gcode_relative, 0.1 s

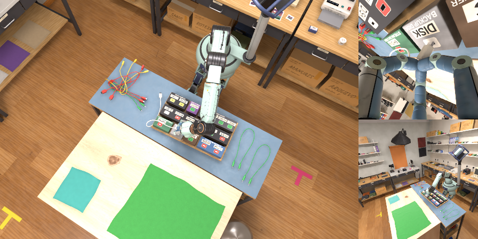R 605 73 95, 10 -63 -77, 89 41 -22, 0, tips 0 -7 133, 7 3 130, -5 8 134. Base. Camera 1095 351 1626, -34 -18 -92, -52 85 2

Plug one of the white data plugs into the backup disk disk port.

G91 G1 X0.4 Y0.5 Z-2.4 A0.0 B0.0 C0.0 S0.0
